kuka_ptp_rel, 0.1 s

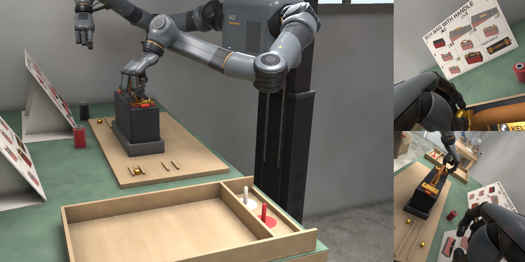R joints 32 71 -2 94 101 -91 -38, 560 -384 285, 0 0 -100, 50 87 0, 9, tips 17 29 107, 25 64 109, 6 44 75, -13 40 67. L joints 55 35 -54 109 30 -96 77, 597 31 196, 0 -1 -100, -99 -16 0, 13, tips 17 -34 123, 25 -63 123, 6 -63 123, -13 -41 64. Torso joints 697. Base. Camera 1210 1171 519, -57 -76 -32, -80 59 1

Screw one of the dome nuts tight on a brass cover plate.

R: PTP_REL {A1 -0.02, A2 0.00, A3 0.03, A4 -0.10, A5 0.02, A6 -0.02, A7 -0.10}
L: PTP_REL {A1 -0.02, A2 0.01, A3 -0.10, A4 0.25, A5 -0.21, A6 0.08, A7 0.03}
L: GRIP(0.0)
L: SET_thumb({thumb_x 0.8, thumb_y -2.1, thumb_z -1.5})
L: SET_index({index_x -0.2, index_y 1.0, index_z -0.6})
L: SET_middle({middle_x 0.0, middle_y 1.3, middle_z -0.5})
L: SET_ring({ring_x 0.0, ring_y 0.6, ring_z -1.1})
